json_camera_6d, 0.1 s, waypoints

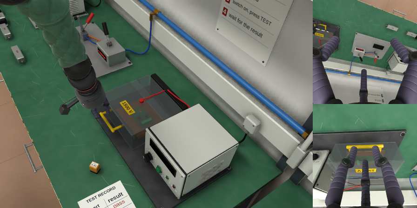R -188 37 975, 12 58 80, -89 -29 34, 36. L -486 -400 792, -5 68 73, -98 -18 9, 102. Camera 861, 5 -68 -73
{"right": {"position": [-0.188, 0.037, 0.975], "rotation": [-0.432, 0.759, -0.487, -0.894, -0.288, 0.343], "gripper": 0.036}, "left": {"position": [-0.486, -0.400, 0.792], "rotation": [-0.195, 0.711, -0.676, -0.979, -0.178, 0.094], "gripper": 0.102}}

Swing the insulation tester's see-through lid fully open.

{"right": {"position": [-0.183, 0.054, 0.999], "rotation": [-0.426, 0.757, -0.496, -0.897, -0.281, 0.341], "gripper": 0.036}, "left": {"position": [-0.485, -0.400, 0.792], "rotation": [-0.195, 0.711, -0.675, -0.979, -0.178, 0.095], "gripper": 0.102}}
